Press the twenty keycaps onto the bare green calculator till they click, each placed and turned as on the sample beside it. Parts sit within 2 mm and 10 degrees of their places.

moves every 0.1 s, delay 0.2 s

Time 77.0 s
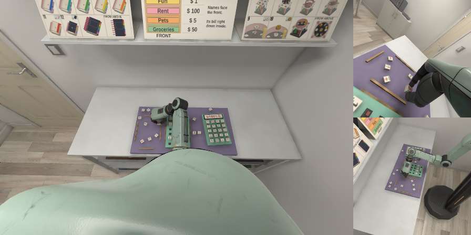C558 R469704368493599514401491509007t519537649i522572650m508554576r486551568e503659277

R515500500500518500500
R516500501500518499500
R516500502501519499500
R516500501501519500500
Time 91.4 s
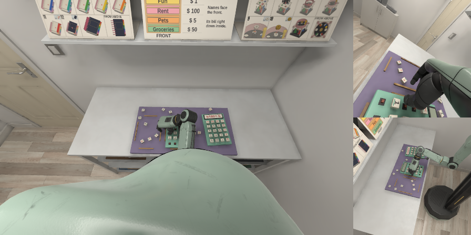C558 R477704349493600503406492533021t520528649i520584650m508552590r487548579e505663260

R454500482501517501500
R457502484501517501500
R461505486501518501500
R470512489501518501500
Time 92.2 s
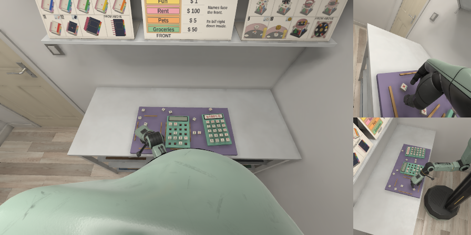C558 R446709338495600506434492575021t520528649i520584650m508552590r487548579e507663236

R500501500500500500500
hold
hold
R494504502
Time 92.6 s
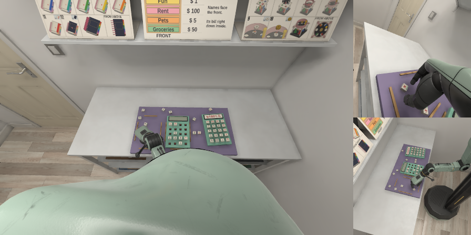C558 R445710338495600507437491577021t520528649i520584650m508552590r487548579e507663236

R486510505499500500500t500501500i500499500
R487514505
R494515504t499503500i500498500
R499513501t499506500i500495500
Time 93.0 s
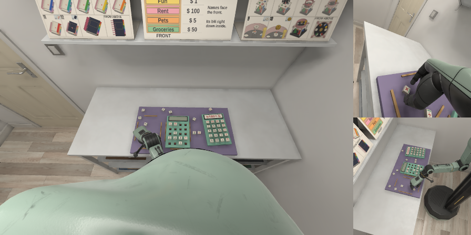C558 R441713339495600506437492577020t520529649i520583650m508552590r487548579e506664238

R500509500t500506500i501492500
Rt500506500i501494500
R500503500t500506500i501494500
R500503501t500507500i500495500
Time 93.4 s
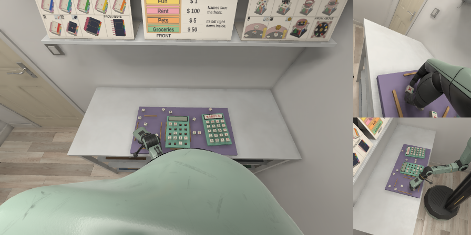C558 R441718340495600506437492577013t519533649i521578650m508552590r487548579e505664240

Rt500506498i500496499
R500500501t501512497i501491498m500500497r500500498
R500495501i501491497m500499496r500500496
R500482501t501511497i502490497
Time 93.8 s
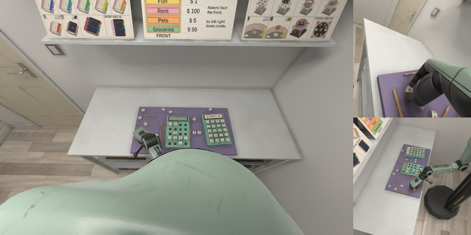C558 R441718340495600506437492577010t519534650i521573651m508552590r487548579e505664240

R500471500500501500500t501512497i502488496m500500496r500500496
R501473500500507500500m500500496r500500497
R502481500500514500500m500500496r500500497
R504489501500518500500m500500496r500501497
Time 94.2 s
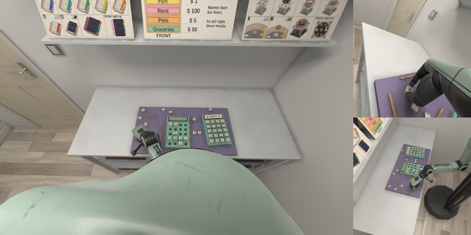C558 R441711340495600506438492578006t519537649i521573650m508552585r487548575e506664239

R507495502500519500500
R510498503500519500500m500500496r500501497
R513498503500518500500
R516498504500518499500i502490497m500501497r500501497
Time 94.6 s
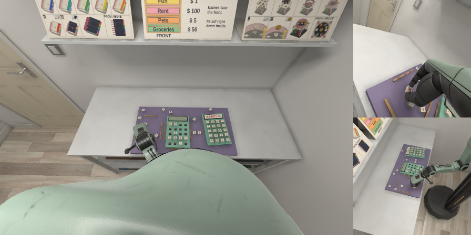C558 R444705341496600507462492592007t519537649i521572650m508552580r486549571e507664238

R519498506500519499500
R522498507500519500500
R524499507500518499500t502512497m500501499r500502499
R527499508500518499500
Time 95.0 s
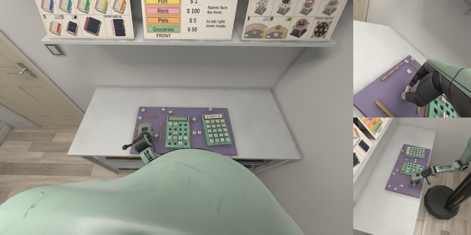C558 R451704343498600508490492599007t519537649i522573650m509553577r486550568e507664238

R530499509500519499500
R531499509500519499500
R531499508500518499500
R531500509500519499500
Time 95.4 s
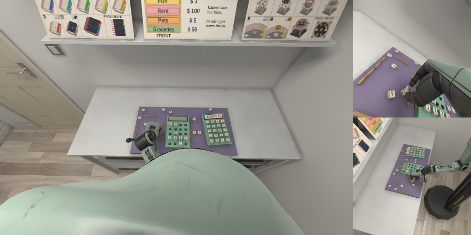C558 R464703346501600508519492598008t519537649i522573650m509554576r486552567e507664239

R531500509500519499500
R531500509500519499500
R531501509500518499500
R531501509500518499500
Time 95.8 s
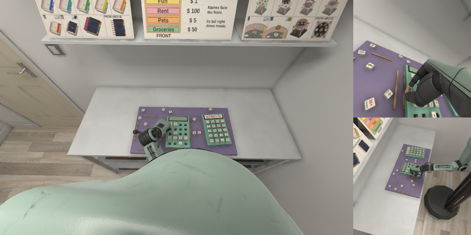C558 R478703350503600508546492589008t519537649i522573650m509554576r486552567e505664241

R531500509500519499500
R531501509499519499500
R531501509499519499500
R529501509500519499500
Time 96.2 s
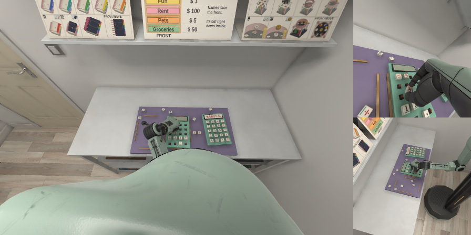C558 R492703354505600506569492572008t519537649i522573650m509554576r486552567e503664246

R527502508500518499500
R525502507500518500500
R522501506500519500500
R518502505499519499500
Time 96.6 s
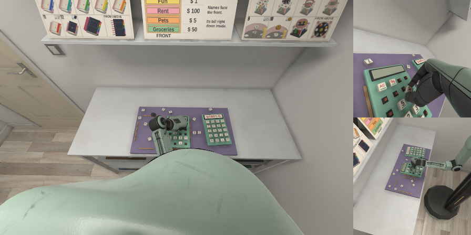C558 R504704357507600505587492549008t519537649i522573650m509554576r486552567e500663253

R515502505499519499500t503512497i501490497
R512503505500518499500
R510505504500518499500
R507506502499519500500
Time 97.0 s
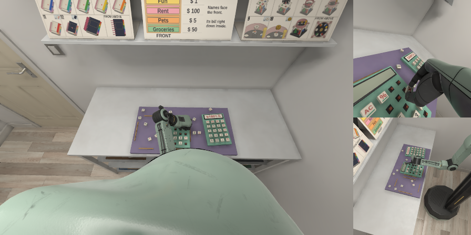C558 R512705360508600502597492522008t520537649i522573650m509554576r486552567e499662263

R504506501499518500500
R502504501500512500500
hold
hold
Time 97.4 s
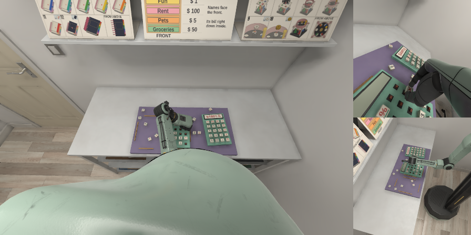C558 R515708360508600500600492495008t520537649i522573650m509554576r486552567e497660273

hold
hold
R500504501500499500500
R500508502500498499500
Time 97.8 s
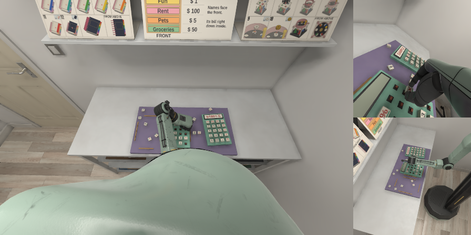C558 R515708360508600500599492494008t520537649i522573650m509554576r486552567e497659274

R500509501
R500507500500500500500t501509498i501492498
Rt500503499i500497499
Rt500499500i500501500
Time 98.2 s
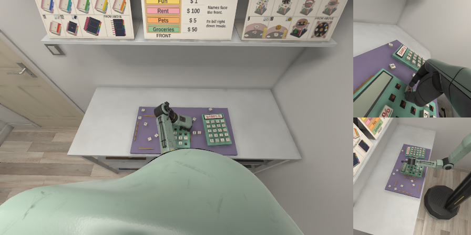C558 R515711361509600500599491495008t520537649i522573650m509554576r486552567e497659274

hold
R499499500t500499500i500501500
R499498500t500499500
R499497500t500497500i499503500
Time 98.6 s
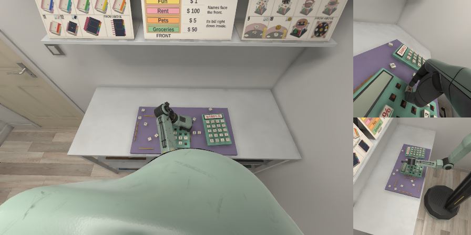C558 R515711361509600500599491495010t520535649i521574650m509554576r486552567e497659274

R501491500t500494500i499507500m500499503r500498503
R505487500i499508500m500497505r500497507
R514492497i499505500m499499509r500497508
R520499495m499499509r500498508
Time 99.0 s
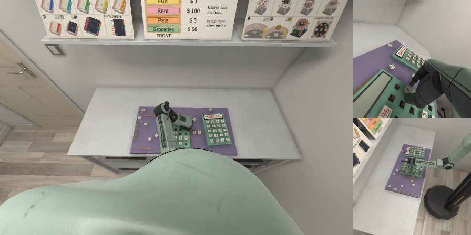C558 R515708361509600500599491495016t520531649i521579650m509553577r487551569e497659274

R514506496t500500499m500500503r500499506
R505509499m500500503
R502503500m500500503
R503498500m500500503r500500501
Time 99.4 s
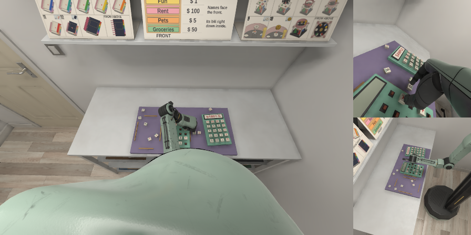C558 R521708360508600500600492495019t520529649i520583650m508552585r487548578e498660272

R503502500t500502501m500501502
R502508500m500501502
hold
R500507499
